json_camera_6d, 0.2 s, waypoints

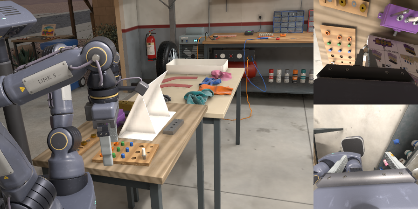R -108 102 778, 6 94 33, 3 33 -94, 110. L -207 -14 1655, 7 94 32, 23 -33 92, 13. Base. Camera 723, -6 -94 -33
{"right": {"position": [-0.108, 0.102, 0.778], "rotation": [0.998, -0.070, 0.004, 0.026, 0.327, -0.945], "gripper": 0.110}, "left": {"position": [-0.207, -0.014, 1.655], "rotation": [-0.971, -0.014, 0.239, 0.230, -0.330, 0.915], "gripper": 0.013}, "base": [0.000, 0.000, 0.000]}

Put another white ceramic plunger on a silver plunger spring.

{"right": {"position": [-0.108, 0.102, 0.778], "rotation": [0.998, -0.070, 0.004, 0.026, 0.327, -0.945], "gripper": 0.110}, "left": {"position": [-0.236, -0.045, 1.699], "rotation": [-0.971, -0.019, 0.239, 0.231, -0.335, 0.913], "gripper": 0.000}, "base": [0.000, 0.000, 0.000]}
